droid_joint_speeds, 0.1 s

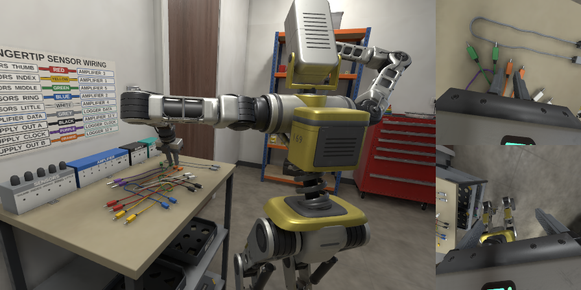R joints 151 47 -108 114 -42 101 -115, 290 -180 352, 0 0 -100, 0 -100 0, 110. L joints 63 98 -80 113 92 -54 -15, 364 427 40, 29 -17 -94, -49 -87 0, 22. Torso joints 373. Base. Camera -596 425 388, 94 -20 -27, -20 -98 4

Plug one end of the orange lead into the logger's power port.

[0.00, -0.01, 0.00, -0.01, 0.00, 0.00, 0.00, 0.00, -0.08, -0.13, -0.07, -0.08, -0.10, 0.13, 0.05, 0.80, 0.000, 0.000, 0.000, 0.00]
